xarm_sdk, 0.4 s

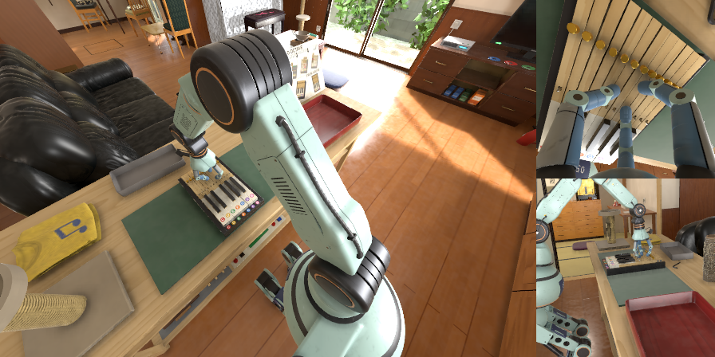R 507 24 76, 7 -5 -100, 0 -100 5, 32, tips 0 -17 146, 23 14 146, -23 14 146. Base. Camera 28 159 673, 41 -40 -82, -70 -71 0
arm.set_servo_cartesian([507.1, 23.6, 76.2, 177.4, -4.2, 0.3])
arm.set_gripper_position(189)
arm.move_thumb(0.0, -17.3, 146.5)
arm.move_index(23.4, 13.5, 146.4)
arm.move_middle(-23.2, 13.9, 146.4)
base.move(0.0, 0.0, 0.0)

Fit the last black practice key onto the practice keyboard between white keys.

arm.set_servo_cartesian([506.6, 17.6, 137.8, 178.4, -13.2, 0.1])
arm.set_gripper_position(493)
arm.move_thumb(0.0, -51.9, 146.7)
arm.move_index(45.2, 25.9, 146.4)
arm.move_middle(-45.0, 26.2, 146.5)
base.move(0.0, -0.2, 0.0)
